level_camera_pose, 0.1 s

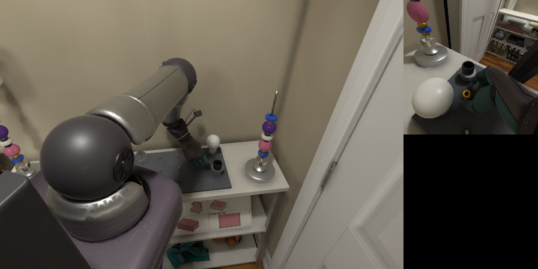R 18 731 711, 44 88 16, 35 0 -94, 20, tips 15 22 124, 16 71 125, 6 44 74, -10 40 66, -21 39 59. Base. Camera 765, 0 64 77, 100 0 0
R504683428544588516535500406020t500500500i500500500m500500500r500500500l500500500 B500500500

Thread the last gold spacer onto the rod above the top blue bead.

R506685428544588517535500406019t499502500i500499500r500500499
